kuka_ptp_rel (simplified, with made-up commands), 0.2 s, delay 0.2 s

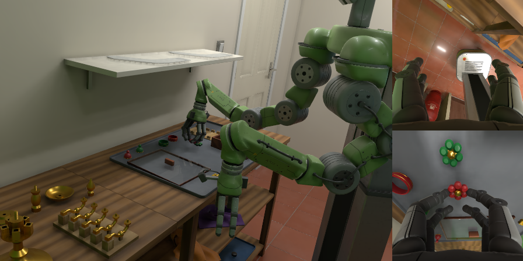R joints 40 16 36 58 139 141 -56, 496 -478 54, 13 18 -97, -82 57 -1, 31, tips 18 -22 147, 18 24 146, -18 17 145, -18 -18 145. L joints 4 -55 89 78 121 146 -153, 364 216 86, 0 0 -100, 0 -100 0, 126, tips 18 74 147, 18 -74 147, -18 -74 147, -18 74 147. Torso joints 707. Base. Camera 470 1127 657, 1 -95 -33, -99 -4 11

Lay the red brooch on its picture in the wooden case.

R: PTP_REL {A1 3.67, A2 -6.97, A3 3.89, A4 5.06, A5 -2.58, A6 3.13, A7 1.78}
R: GRIP(15.9)
L: PTP_REL {A1 0.02, A2 0.15, A3 -0.03, A4 -0.16, A5 0.02, A6 -0.02, A7 0.00}
